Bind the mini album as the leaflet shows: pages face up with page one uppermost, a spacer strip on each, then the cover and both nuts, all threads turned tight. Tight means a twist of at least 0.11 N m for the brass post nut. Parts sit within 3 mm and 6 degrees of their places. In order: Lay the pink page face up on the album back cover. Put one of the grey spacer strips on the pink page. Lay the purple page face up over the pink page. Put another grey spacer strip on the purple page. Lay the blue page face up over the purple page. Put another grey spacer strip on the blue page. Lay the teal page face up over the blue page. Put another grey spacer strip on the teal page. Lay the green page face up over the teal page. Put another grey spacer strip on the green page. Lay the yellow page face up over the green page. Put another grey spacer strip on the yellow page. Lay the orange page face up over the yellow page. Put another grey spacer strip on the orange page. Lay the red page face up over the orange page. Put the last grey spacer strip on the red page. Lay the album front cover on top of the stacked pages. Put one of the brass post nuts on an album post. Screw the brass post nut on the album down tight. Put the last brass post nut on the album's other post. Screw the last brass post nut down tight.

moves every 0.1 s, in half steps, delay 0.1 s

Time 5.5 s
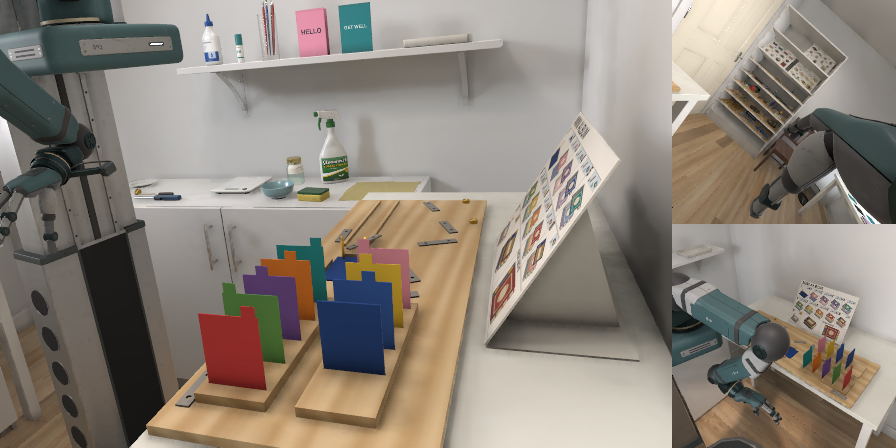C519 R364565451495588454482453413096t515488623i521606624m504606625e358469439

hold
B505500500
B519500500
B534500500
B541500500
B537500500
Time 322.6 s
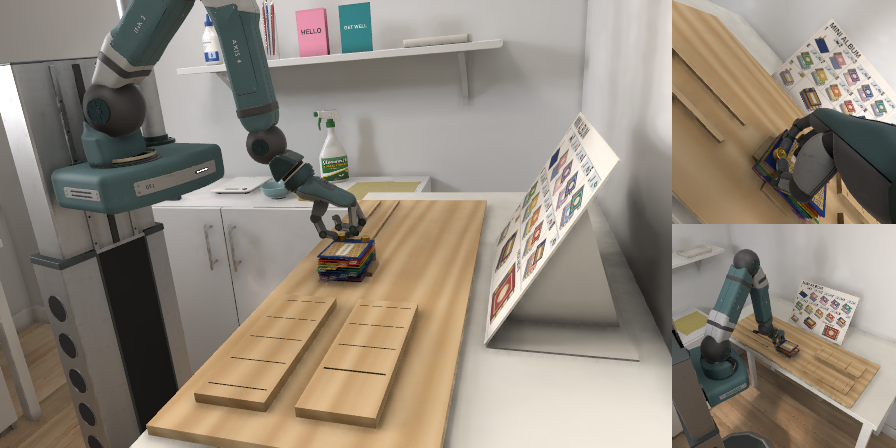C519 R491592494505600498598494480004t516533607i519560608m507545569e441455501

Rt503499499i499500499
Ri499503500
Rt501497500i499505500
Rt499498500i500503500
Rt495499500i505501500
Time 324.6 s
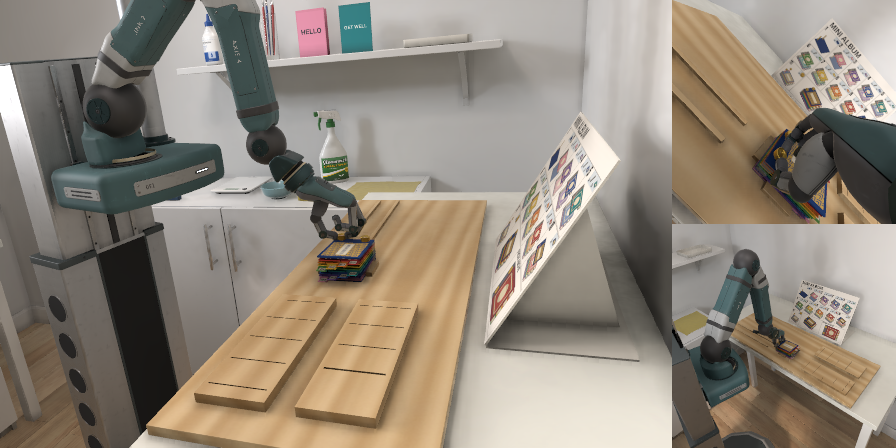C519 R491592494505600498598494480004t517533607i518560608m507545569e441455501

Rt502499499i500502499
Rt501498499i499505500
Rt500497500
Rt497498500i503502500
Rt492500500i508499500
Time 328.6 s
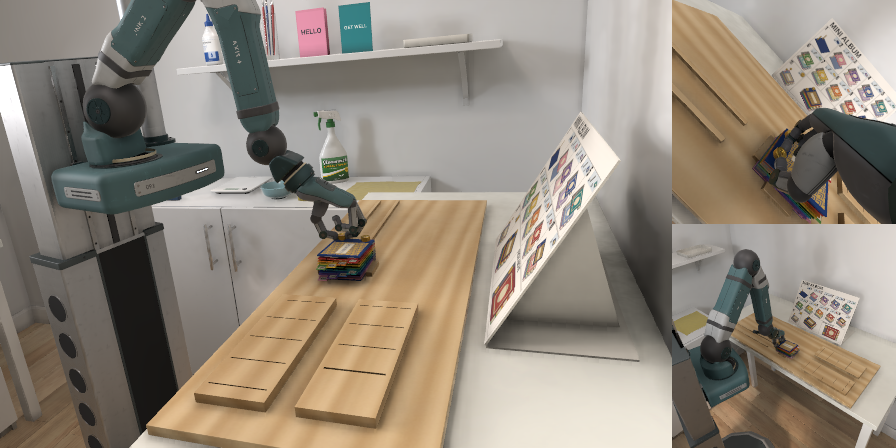C519 R492592494505600498598494480004t518533607i519560608m507545569e441455501

Rt502497499i499505500
Rt500497500
Rt496499500i504502500
Rt490501500i508499500
Rt488502500i510496500
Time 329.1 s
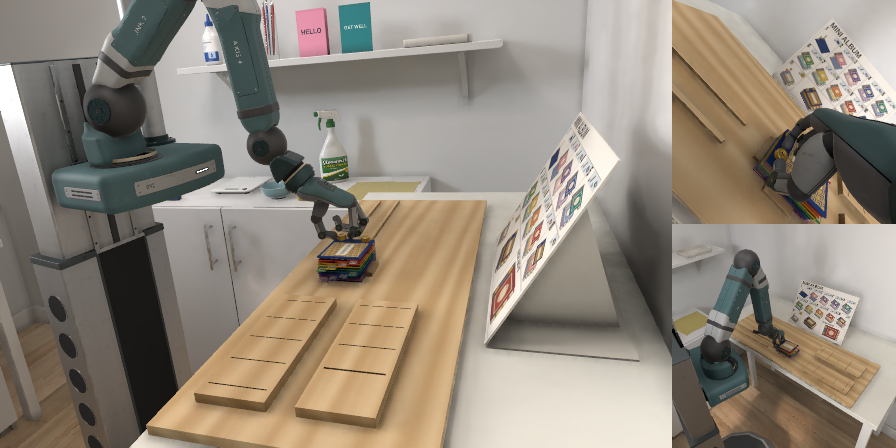C519 R492592495505600498598494480009t516530606i521564608m507545569e441455501

Rt491503500i507495500
Rt498505499i501493498
Rt505509498i496491497
Rt508511497i494489496
Rt508508498i495492496
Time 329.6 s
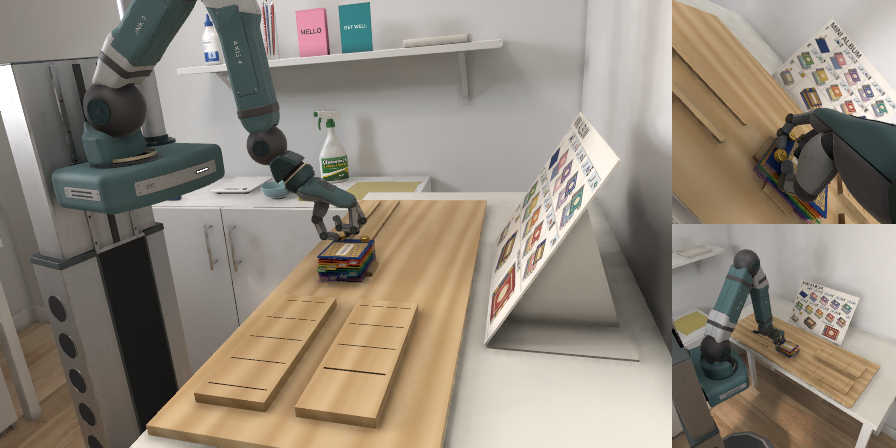C519 R492592494505600498598494480000t508536606i527557608m507545569e441455501

hold
Rt509507496
Ri495492494
Rt509508495i495492494
Rt509509495i495492494
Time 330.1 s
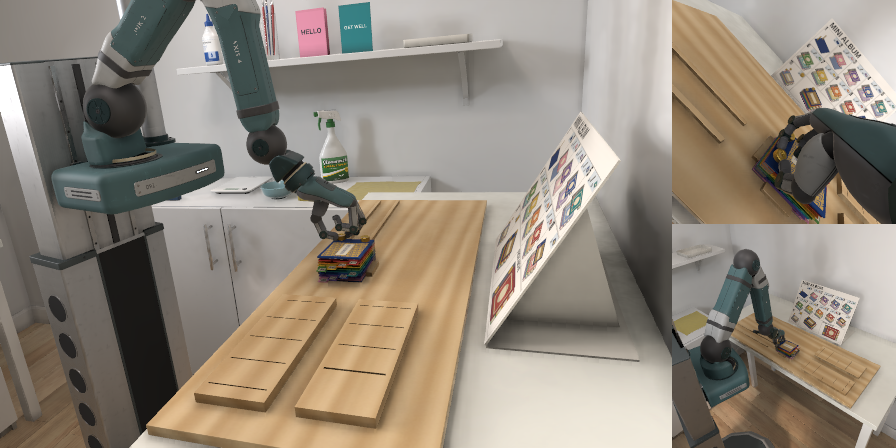C519 R492592494505600498598494480003t511534607i524559609m507545569e441455501

hold
Rt507510495i498490495
Rt506510494
Rt503499499i499501499
Rt502498499i499504500
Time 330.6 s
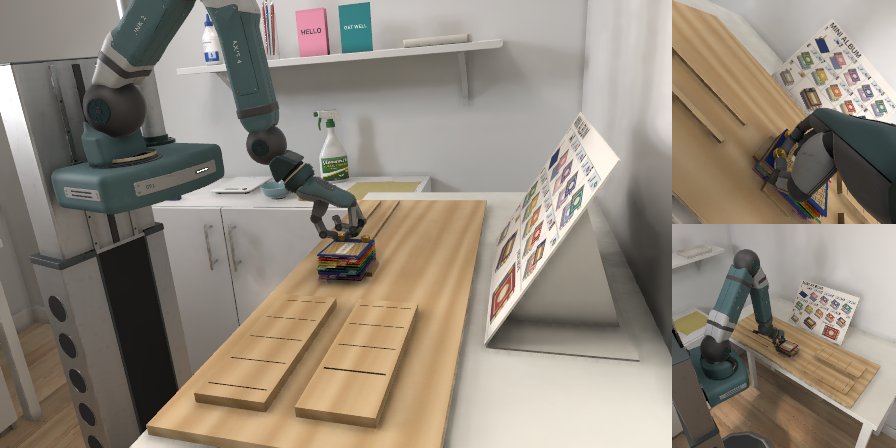C519 R492592494505600498598494480004t518533607i518560608m507545569e441455501

Rt501497500i499505500
Rt497498500i502503500
Rt493500500i507500500
Rt489502500i510497500
Rt490503500i509496500
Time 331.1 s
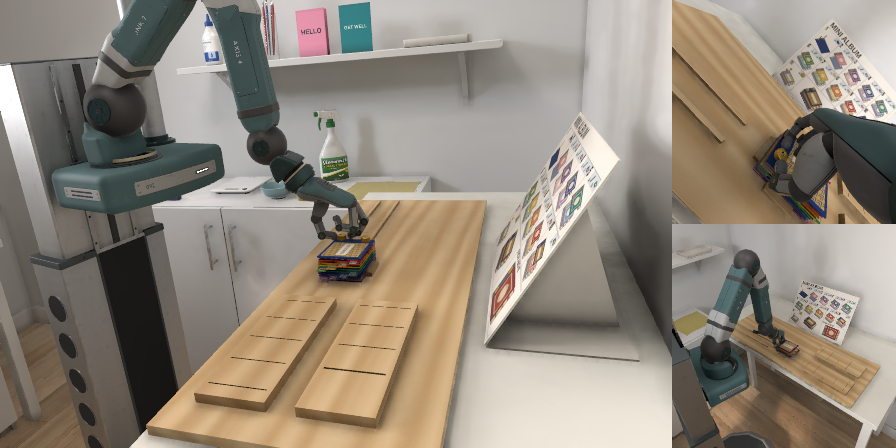C519 R492592495505600498598494480008t512531606i525563608m507545569e441455501

Rt495504500i503495499
Rt502508498i497492497
Rt507511497i494489496
Rt508508497i495491496
hold
